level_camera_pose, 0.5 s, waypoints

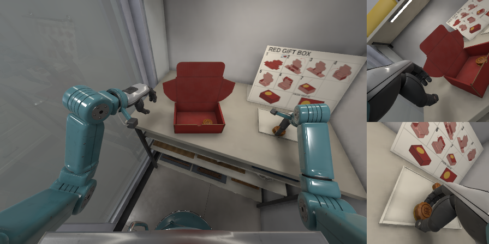R 470 481 350, 0 100 0, 73 0 69, 46, tips 15 12 124, 21 73 125, 4 73 125. L -130 326 354, 14 93 35, -35 38 -86, 36, tips 15 -22 124, 21 -72 125, 4 -73 125. Base. Head 0 50. Camera 1305, 0 77 64, 100 0 0
R617620338500600500573500569046t500500500i500500500m500500500 L468582338514593535465538414036t500500500i500500500m500500500 B500500500 E500500

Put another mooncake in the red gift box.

R607607339500600500557500582029t500508500i500496500m500497499 L468581339i500499500
